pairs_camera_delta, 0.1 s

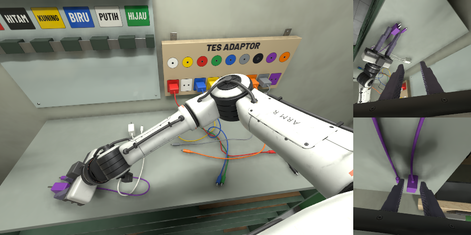R -340 214 463, -78 44 45, -4 68 -73, 40. L -444 61 286, 39 15 91, -81 -41 42, 40. Base. Head -22 43. Camera 501, 0 -73 -68

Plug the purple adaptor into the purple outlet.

R: position x=+0 y=+0 z=+0 grip=-40 | head pan=+0.1 tilt=+0.0
